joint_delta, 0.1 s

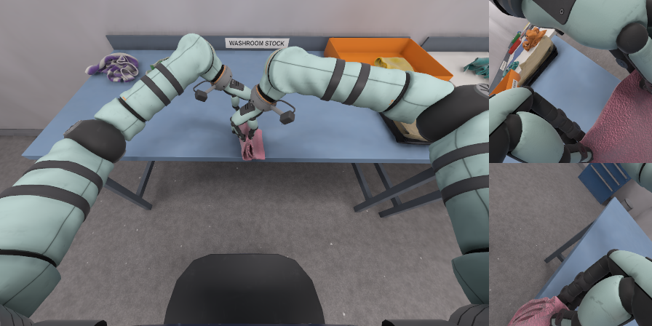R joints 93 46 -70 97 121 -72 -3, 496 -3 910, 0 -9 -100, 0 100 -9, 4, tips 11 26 105, 18 42 105, 5 43 105. L joints 81 31 -45 69 120 -87 -19, 590 -3 911, 0 -10 -100, 0 100 -10, 4, tips 14 -27 105, 18 -44 106, 5 -43 105. Torso joints 174. Base. Head 0 46. Camera 184 0 1274, 52 0 -85, 0 -100 0

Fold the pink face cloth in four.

R526458479474483491535496t508541478i497474484m499486492 L469526522520518502475496t504458476i497528484m499512493 B500500500
